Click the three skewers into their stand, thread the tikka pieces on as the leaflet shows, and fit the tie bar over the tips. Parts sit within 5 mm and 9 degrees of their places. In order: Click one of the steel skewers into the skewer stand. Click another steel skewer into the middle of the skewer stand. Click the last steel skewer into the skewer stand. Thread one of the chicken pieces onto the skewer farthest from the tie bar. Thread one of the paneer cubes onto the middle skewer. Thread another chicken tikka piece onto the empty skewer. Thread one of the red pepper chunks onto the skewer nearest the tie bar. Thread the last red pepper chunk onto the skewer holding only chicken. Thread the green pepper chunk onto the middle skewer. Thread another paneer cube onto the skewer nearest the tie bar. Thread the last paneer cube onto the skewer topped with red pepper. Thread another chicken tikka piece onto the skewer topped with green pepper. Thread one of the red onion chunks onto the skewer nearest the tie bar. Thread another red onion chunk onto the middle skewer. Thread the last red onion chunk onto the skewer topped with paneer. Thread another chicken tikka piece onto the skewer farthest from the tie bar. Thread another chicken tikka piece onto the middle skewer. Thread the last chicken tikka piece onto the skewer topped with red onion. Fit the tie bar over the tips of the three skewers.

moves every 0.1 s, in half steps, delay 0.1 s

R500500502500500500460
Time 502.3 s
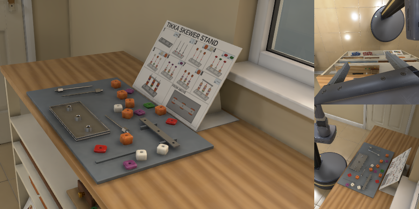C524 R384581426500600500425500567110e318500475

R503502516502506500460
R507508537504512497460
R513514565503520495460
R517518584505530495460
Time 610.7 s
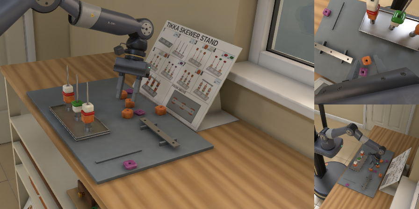C524 R483628534487591461405500532043e423544515

hold
hold
R498516498
R498532500
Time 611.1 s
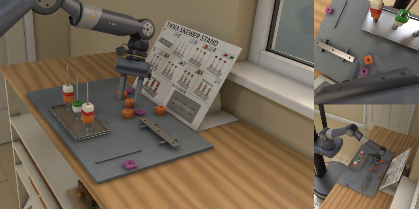C524 R483628534487591461405500531043e423544515

R498538500500498500500
R498536498
R498530498
R498522498
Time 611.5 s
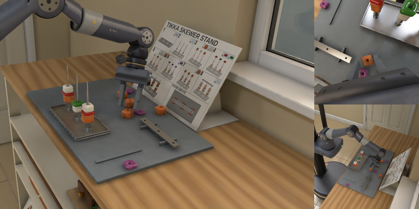C524 R483636534488591461405500530043e425547516

R498512498
hold
R500500498
R500500500500500500483
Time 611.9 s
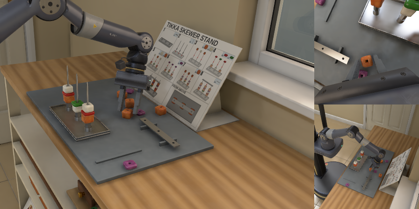C524 R483639534488591461405500530043e425548516

hold
R498498498
hold
R500494498
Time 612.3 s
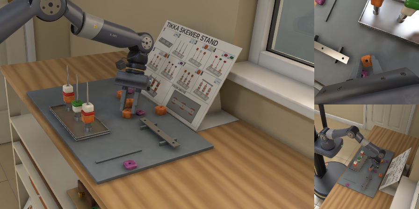C524 R483639534488591461405500530028e425548516

R500474498
R496450499500502500500
R483428495500510500500
R468414491500518500500
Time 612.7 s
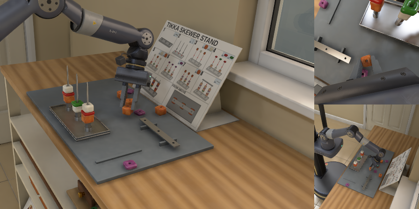C524 R483632534487591461405500532028e423543515

R453420486500528500500
R444432483500534500500
R442442484500534500500
R438440484500536502500
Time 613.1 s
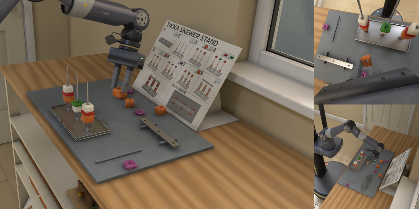C524 R473616531480591465414501551028e415530510

R438440484500536502500
R440442484500536500500
R440442484500536500500
R442442484500534502500
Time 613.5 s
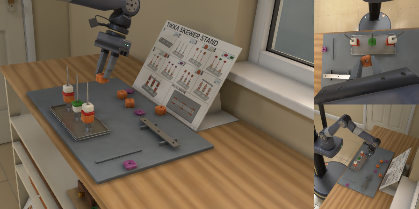C524 R460603528471592472431500572028e406519503

R453454486500528502500
R466466490500520500500
R481480493500512500500
hold
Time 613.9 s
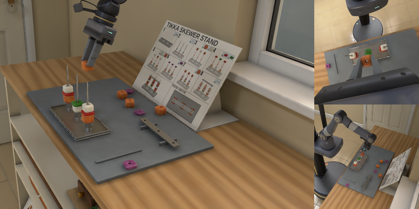C524 R451594525467592478445500584028e400513499

hold
hold
R482502489
R468506479
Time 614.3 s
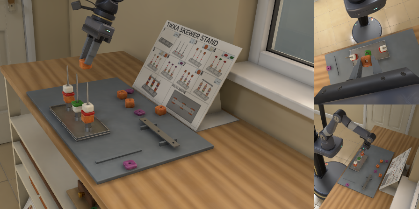C524 R450594525466592478446500584028e399513498

R468508479500500500500
R479512485
R491514494
R497516496
